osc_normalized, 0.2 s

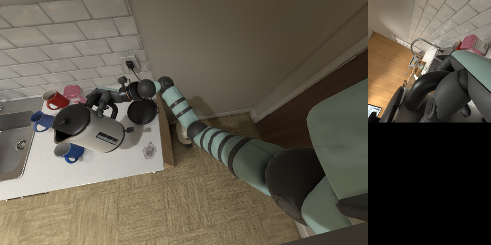R 511 -345 291, 76 65 6, 65 -74 -17, 60, tips 15 -38 107, 21 35 73, 5 39 70, -11 32 65, -23 21 67. Base. Camera 189 -55 703, -7 -36 -93, -98 18 0

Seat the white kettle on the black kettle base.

[-0.001, 0.002, -0.001, 0.004, -0.007, 0.001, -0.24, 0.000, 0.000, 0.000, 0.000, 0.000, 0.000, 0.000, 0.000, 0.000, 0.000, 0.000, 0.000, 0.000, 0.000, 0.000, -0.174, 0.004, 0.000]
